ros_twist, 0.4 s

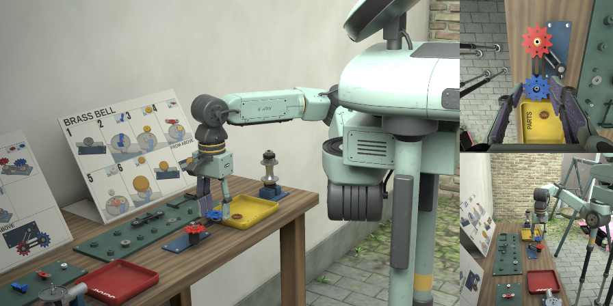R 579 -59 71, 0 0 -100, 98 -21 0, 50. Camera -90 1233 675, 41 -86 -30, -91 -42 -4

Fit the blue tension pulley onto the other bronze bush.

twist: {linear: {x: 0.000, y: 0.000, z: -0.007}, angular: {x: 0.00, y: 0.00, z: 0.00}}
gripper: {position: 0.044}
